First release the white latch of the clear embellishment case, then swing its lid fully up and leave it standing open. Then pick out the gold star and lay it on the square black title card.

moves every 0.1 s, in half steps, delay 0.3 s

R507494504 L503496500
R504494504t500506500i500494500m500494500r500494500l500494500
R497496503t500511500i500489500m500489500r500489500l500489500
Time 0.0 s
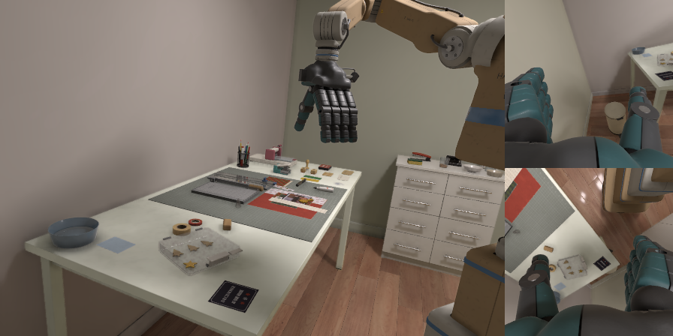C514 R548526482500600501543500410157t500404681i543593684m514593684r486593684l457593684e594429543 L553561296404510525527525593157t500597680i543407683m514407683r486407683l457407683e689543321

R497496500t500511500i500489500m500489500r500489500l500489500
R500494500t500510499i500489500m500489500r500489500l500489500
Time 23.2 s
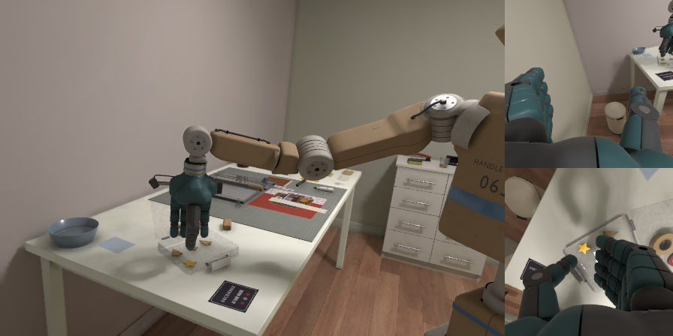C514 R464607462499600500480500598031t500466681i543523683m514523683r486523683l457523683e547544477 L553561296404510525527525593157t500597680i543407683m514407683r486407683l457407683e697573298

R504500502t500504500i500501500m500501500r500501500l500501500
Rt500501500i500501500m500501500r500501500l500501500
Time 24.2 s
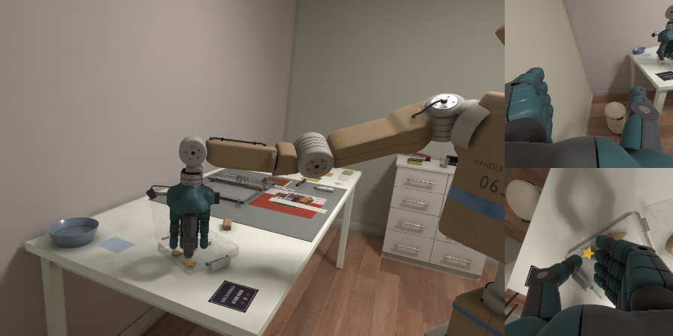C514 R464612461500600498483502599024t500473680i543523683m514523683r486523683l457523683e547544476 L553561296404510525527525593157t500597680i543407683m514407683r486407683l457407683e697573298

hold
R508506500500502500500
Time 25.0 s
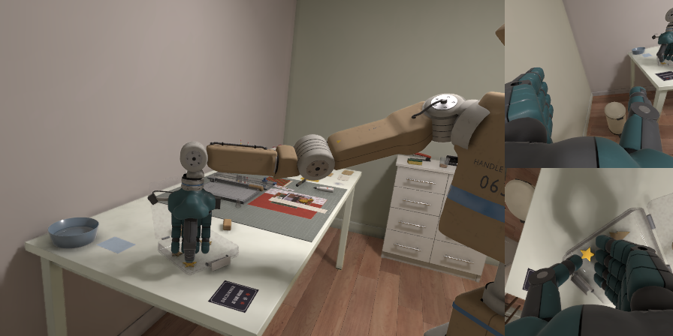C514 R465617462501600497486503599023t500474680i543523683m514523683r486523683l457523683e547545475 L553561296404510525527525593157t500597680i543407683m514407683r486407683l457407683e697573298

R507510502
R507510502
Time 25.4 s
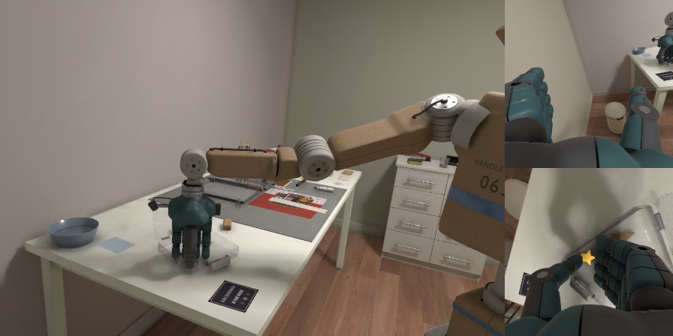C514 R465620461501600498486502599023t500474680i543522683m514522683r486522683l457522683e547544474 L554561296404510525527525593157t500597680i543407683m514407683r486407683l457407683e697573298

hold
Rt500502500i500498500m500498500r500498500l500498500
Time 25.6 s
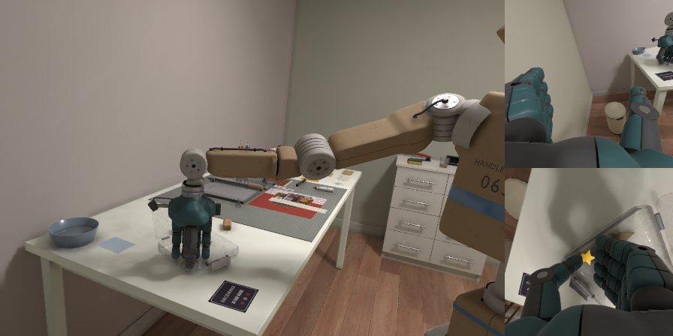C514 R465620461501600498486502599022t500474680i543522683m514522683r486522683l457522683e547544473 L554561296404510525527525593157t500597680i543407683m514407683r486407683l457407683e696573298

Rt500504500i500496500m500496500r500496500l500496500
hold
Rt500504500i500496500m500496500r500496500l500496500
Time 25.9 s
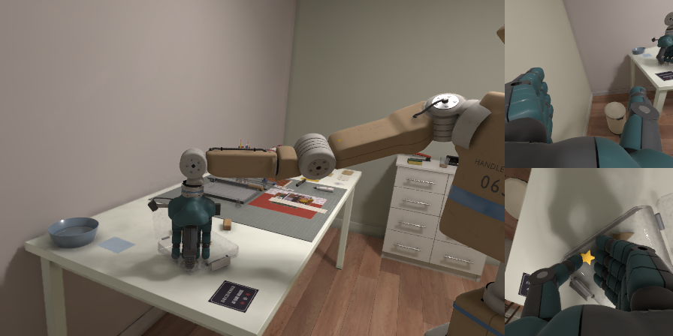C514 R465620461501600498486502599022t500474680i543522683m514522683r486522683l457522683e547544473 L554561296404510525527525593157t500597680i543407683m514407683r486407683l457407683e696573298

Rt500504500i500496500m500496500r500496500l500496500
Rt500504500
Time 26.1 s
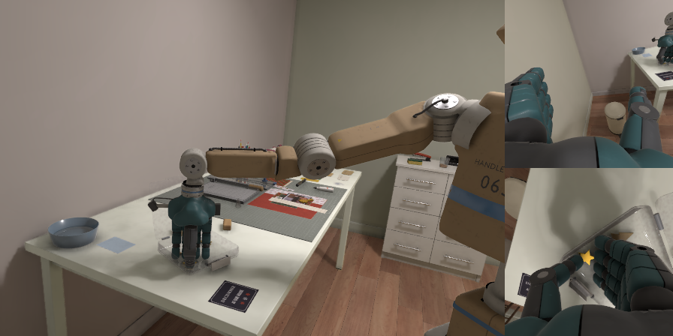C514 R465620462501600499486501599018t500476680i543520683m514520683r486520683l457520683e547544473 L554561296404510525527525593157t500597680i543407683m514407683r486407683l457407683e696573298

Rt500504501i500496501m500496501r500496501l500496501
Rt500504501i500501501
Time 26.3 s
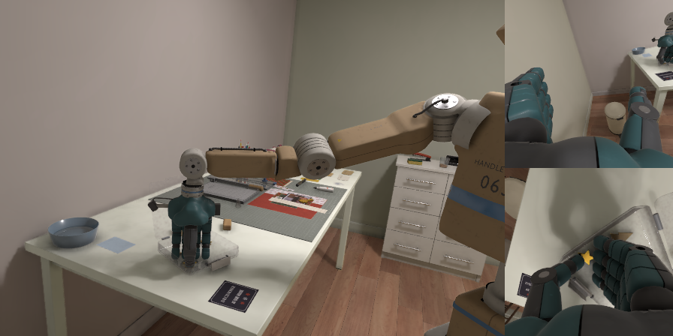C514 R465620462501600499486501599014t500478680i543518683m514518683r486518683l457518683e547544473 L553561296404510525527525593157t500597680i543407683m514407683r486407683l457407683e696573298

Rt500504500m500496500r500496500l500496500
Rt500505500m500495500r500495500l500495500
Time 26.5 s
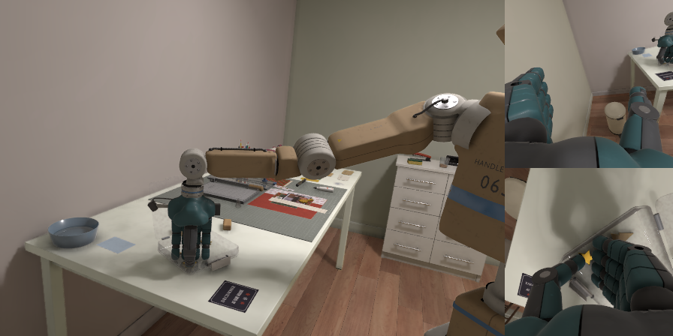C514 R465620462501600499486501599011t500480680i543516683m514516683r486516683l457516683e547544473 L554561296404510525527525593157t500597680i543407683m514407683r486407683l457407683e696573298

Rt500506500i500503500m500495500r500495500l500495500
Rm500495500r500495500l500495500
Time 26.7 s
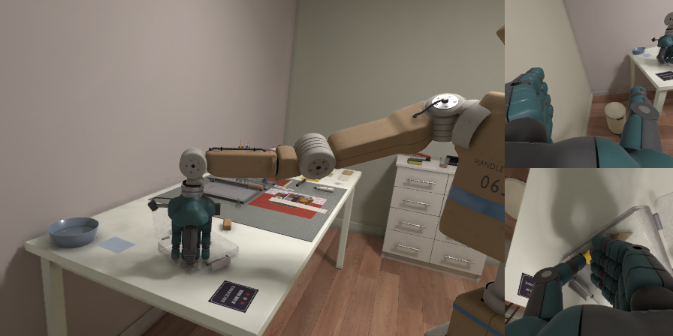C514 R465620462501600499486501599008t500482681i543515684m514515684r486515684l457515684e546543473 L554561296404510525527525593157t500597680i543407683m514407683r486407683l457407683e696573298

Rt500505500m500495500r500495500l500495500
Rm500494500r500494500l500494500
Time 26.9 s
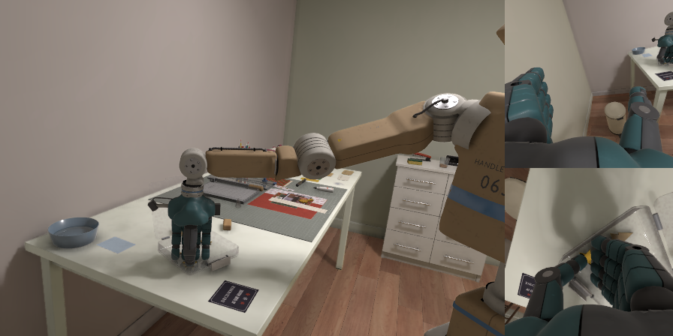C514 R465620462501600499486501599003t500485681i543514684m514514684r486514684l457514684e546543473 L554561296404510525527525593157t500597680i543407683m514407683r486407683l457407683e696573298

hold
Rt500503498i500498499m500498499r500498499l500498499
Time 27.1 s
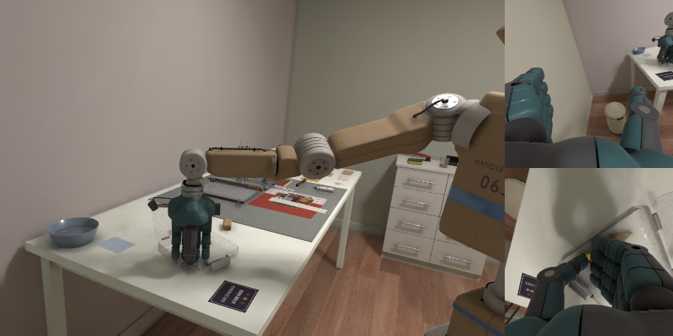C514 R465620462501600499487501599000t500487681i543513684m514513684r486513684l457513684e546543473 L554561296404510525527525593157t500597680i543407683m514407683r486407683l457407683e696573298

Rt500507496i500497498m500497498r500497498l500497498
Rt500511494i500495497m500495497r500495497l500495497
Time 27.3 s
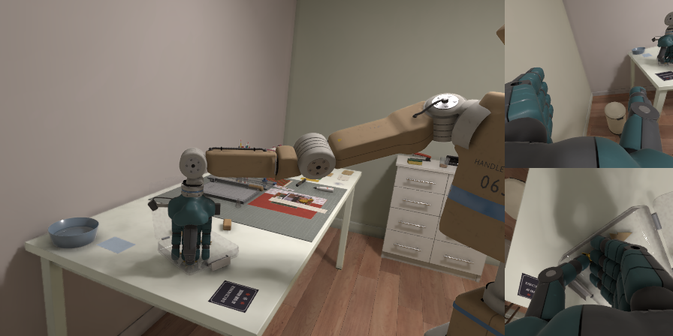C514 R465620462501600499487501599000t500488681i543513684m514512684r486512684l457512684e546543473 L554561296404510525527525593157t500597680i543407683m514407683r486407683l457407683e696573298

R509506495t500511495l500495498
R507494496
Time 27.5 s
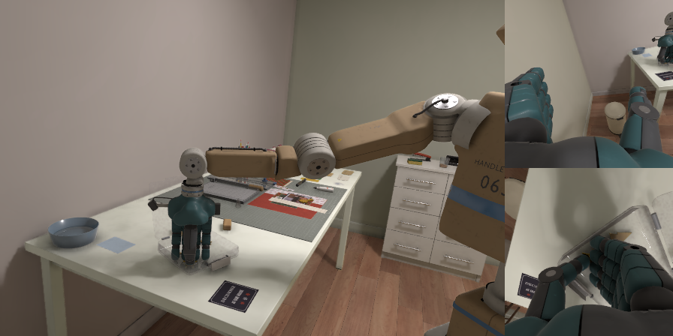C514 R465620462501600499487501599000t500489680i543512684m514512684r486512683l457512684e546543473 L554561296404510525527525593157t500597680i543407683m514407683r486407683l457407683e696573298

R509478497
R507458499
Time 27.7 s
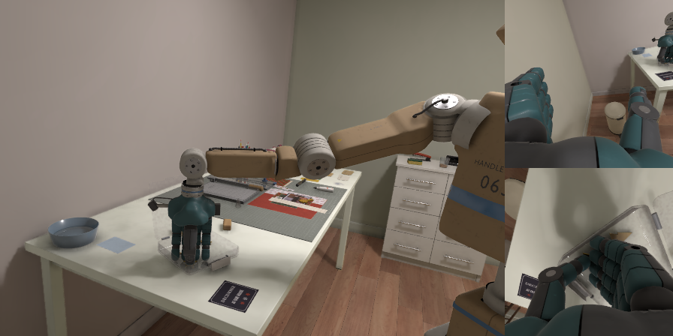C514 R465620462501600499487501599000t500490679i543512683m514511683r486511683l457511683e547544473 L553561296404510525527525593157t500597680i543407683m514407683r486407683l457407683e696573298

R506444503
R506450503
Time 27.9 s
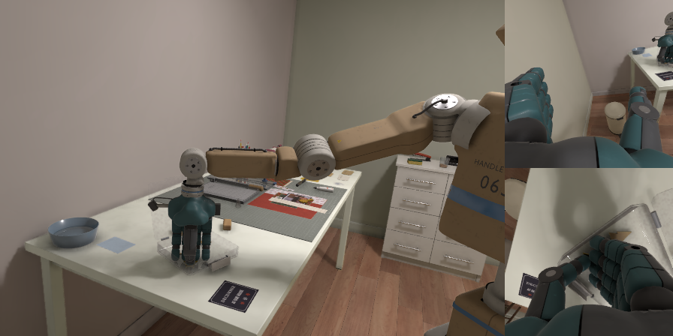C514 R466619461501600498487502599000t500490679i543511683m514512683r486512683l457511683e547545474 L553561296404510525527525593157t500597680i543407683m514407683r486407683l457407683e696573298

R507462502
R506478500
